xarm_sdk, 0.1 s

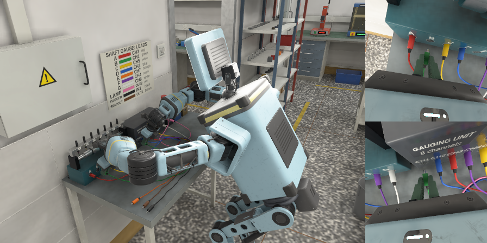R 591 97 51, 49 -1 -87, -2 -100 0, 12. L 592 404 49, 50 0 -87, -1 -100 0, 12. Base. Camera -298 1139 829, 47 -77 -44, -86 -51 -3
right.set_servo_cartesian([590.5, 96.6, 50.7, 179.8, -29.5, -0.8])
right.set_gripper_position(94)
left.set_servo_cartesian([592.0, 403.7, 49.4, -179.7, -29.8, -0.8])
left.set_gripper_position(94)
base.move(0.0, 0.0, 0.0)

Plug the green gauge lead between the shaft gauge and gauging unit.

right.set_servo_cartesian([592.4, 96.1, 50.8, 179.8, -29.5, -0.9])
right.set_gripper_position(0)
left.set_servo_cartesian([594.4, 403.1, 50.0, -179.7, -29.8, -0.8])
left.set_gripper_position(2)
base.move(0.1, 0.0, 0.0)
